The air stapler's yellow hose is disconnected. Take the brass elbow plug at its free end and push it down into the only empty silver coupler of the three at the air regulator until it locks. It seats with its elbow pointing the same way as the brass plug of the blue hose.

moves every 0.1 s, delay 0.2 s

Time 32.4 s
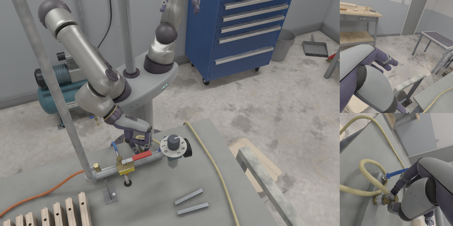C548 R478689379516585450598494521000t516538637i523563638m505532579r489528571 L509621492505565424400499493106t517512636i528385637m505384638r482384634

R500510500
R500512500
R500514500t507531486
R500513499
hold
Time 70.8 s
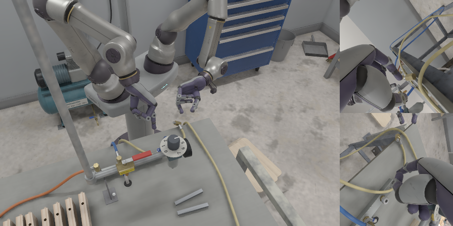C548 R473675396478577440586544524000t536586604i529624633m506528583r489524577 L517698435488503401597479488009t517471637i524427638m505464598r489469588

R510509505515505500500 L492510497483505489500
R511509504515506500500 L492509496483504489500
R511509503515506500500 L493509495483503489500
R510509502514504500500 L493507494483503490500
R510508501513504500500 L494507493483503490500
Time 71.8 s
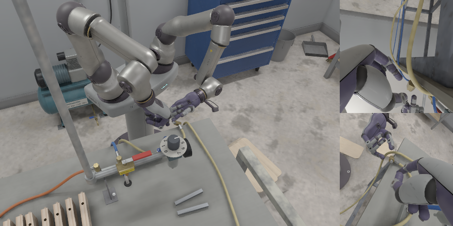C548 R483685403470595488590532529000t536586604i529624633m506528583r489524577 L509705432466456417580439499009t517471637i524427638m505464598r489469588

hold
L500502496
L500503491500501500500
L501503489
L502501490
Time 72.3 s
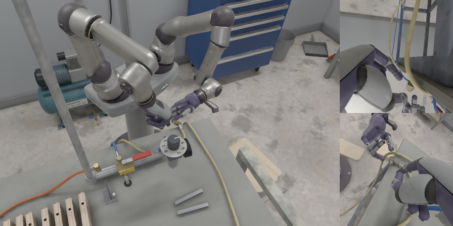C548 R484685403470595490591531529000t536586604i529624633m505528583r489524577 L509705431465454418579438501009t517471637i524427638m505464598r489469588

L503501491
L503501493
hold
hold
hold
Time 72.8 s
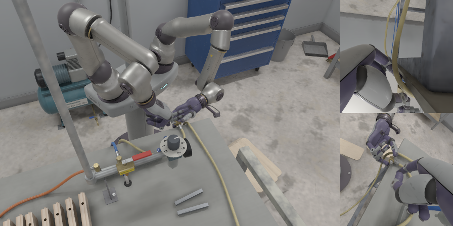C548 R484685403470595490591531529000t536586604i529624633m506528583r489524577 L510706425464454419579438500009t517471637i524427638m505464598r489469588

Lt500493500i500505500
hold
Lt500493500i500505500
Lt499494500i499505500
Lt499494500i499505500
Lt500496500i500501500
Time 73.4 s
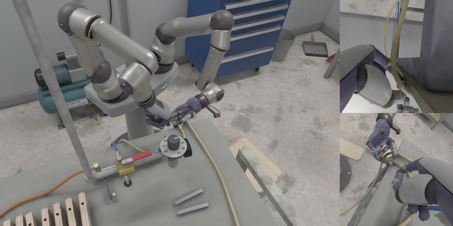C548 R484685403470595490591531529000t536586604i529624633m505528583r489524577 L510706425464454418579438500000t517464637i524432638m506464598r489469588

Lt500491497i499509497m500501498r500501498
Lt501484494i499516494m500502495r500502495
Lt502478491i498522490
Lt502480492m500502495r500501495
L500497502500500498500t502479492i498522491m500502495r500501495
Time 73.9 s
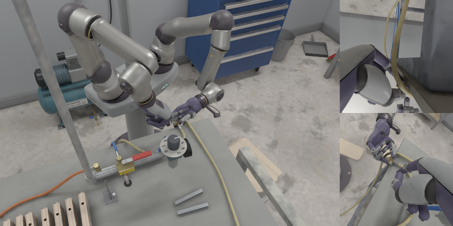C548 R484685403470595490591531529000t536586604i529624633m506528583r489524577 L510706425464454418579438500000t517461637i524433638m505463598r489470586

L498492507502500494500m500502495r500501495
L496487509503501489500t502482494i498518493m500502495r500501495
L497485506504501485500t502488496i499512496m500502495r500501495
R501501501 L497485503505501482500t501489497i499511497m500502495r500501495
R502503504 L497485501506502482500m500502495r500500495
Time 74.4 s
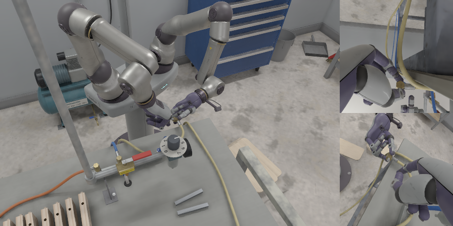C548 R484685403470595490591531529000t536586604i529624633m505528583r489524577 L509703428460460418573431498000t516461637i524435638m506464594r489472578

R503504506 L498487500506502482500t501487496i499513495m500502495r500500496
R504504507 L498488498505501482500t501488497i499511496m500502495
R505505507 L497487497505501482500t502486496i499513495m500501495
R505505507 L497487497505500482500t501488496i499511496m500501495r500500499
R504505507 L498489497505500484500m500501495
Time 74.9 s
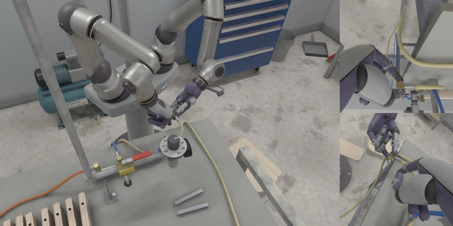C548 R485687406470595490590531529000t536586604i529624633m506528583r489524577 L507696428448487416542410488000t516462637i524435638m505466589r489473571

R504504506 L498491497504500486500m500501495
R503503504 L499494497503500491500t501490497i499510496m500501495
L499498499501500496500m500501495
Lt502490497m500501496
hold
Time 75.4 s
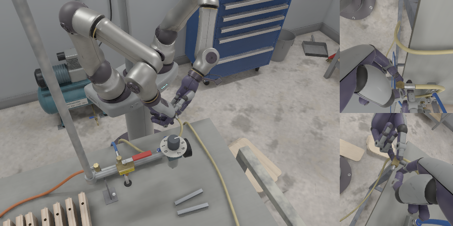C548 R487689408470595490590531529000t536586604i529624633m505528583r489524577 L506692426447506415520404481000t516461637i524434638m506467583r489473570

hold
hold
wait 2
L497500500
L494501500t501491498i499509498
L493501499t501492498i499508498m500500499
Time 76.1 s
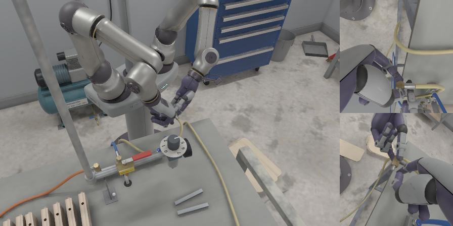C548 R487689408470595490591531529000t536586604i529624633m505528583r489524577 L506692426447506415519404481000t517461637i524434638m505468580r489473570

L492501498t501493499i499507498m500500501r500499501
L492501497t501494498m500500502r500499502
Ri500501499 L492502497i499506498m500500503r500499503
L493502497t501494498m500500503r500500503
L492501496m500499503r500500503
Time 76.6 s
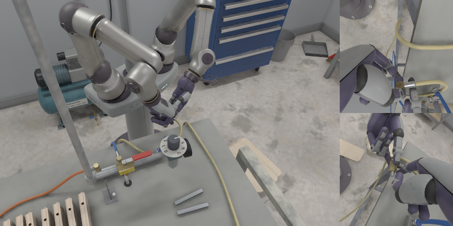C548 R487689408470595490591531529000t536586604i529623633m506528583r489524577 L502693425447506415519404482000t517462637i524434638m505468581r489472571

L493501496m500499503r500500503
L494501496
L495501496t500495499
Ri501505498 L496501496t501494499
L497500496t501493498i500507497r500500499
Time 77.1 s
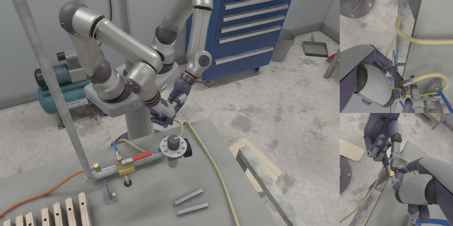C548 R487690408470595490591531529000t536586604i529621634m506528583r489524577 L498693423447506415519404481000t517462637i524434638m506467584r489472576

L498500497t501494498i500506498m500501500r500500498
Ri501506498 Lt501493498i500507498
Ri501507497 Lt501492498i499508498m500500499r500500498
Lt501491498i499509497m500500497r500500497
Ri501506497 Lt501490498i499510497m500500496
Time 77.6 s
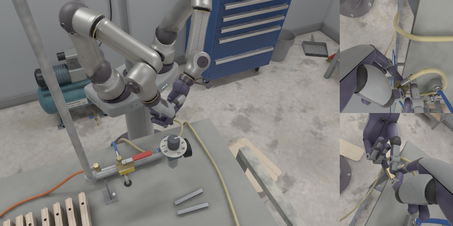C548 R487690408470595490591532528000t536586604i529623634m506528583r489524577 L497694422447506415519404482000t517462637i524434638m506468584r489472574

Lt501490497i499511496r500500498
Lm500501497
hold
hold
Ri500504498 L499499498
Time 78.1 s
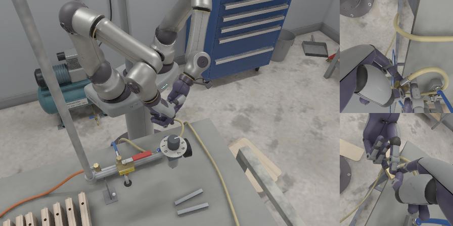C548 R487689408470595490591531528000t536586604i529625632m506528583r489524577 L497694422447506415519404481000t516461637i524434638m506468580r489472571

hold
Ri500503498 L499500497
hold
L499500498
Ri500504498
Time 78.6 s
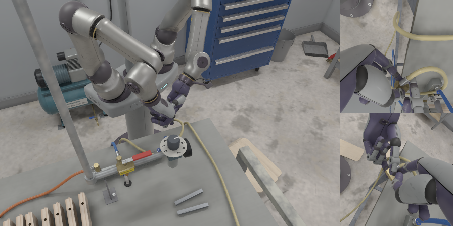C548 R487689408470595490591531528000t536586604i529624633m505528583r489524577 L497694422447506415519404481000t516461637i524434638m506468580r489472571

Ri500503499
hold
Lt503488496i499514495m500500499
Ri501505498 Lt503480493i498521491m500500501
R500498500 Lt504477491i498524489m500500499
R500490498
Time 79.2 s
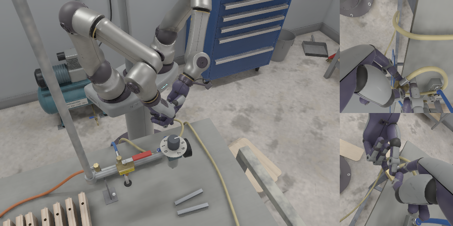C548 R487689408470595490591531528000t536586604i529623633m506528583r489524577 L497694421447506415519404482000t516461637i524434638m506468580r489472571

R500482494500500500500
R495476489499501499500 Lt506477492
R488475484497502498500i500501500 L499499500501499501500t506484495i499517494m500500498r500501499
R480482481495505497500i500497501 L497497499501495503500t505490497i499511496
R474489479494506496500 L494495498502491506500
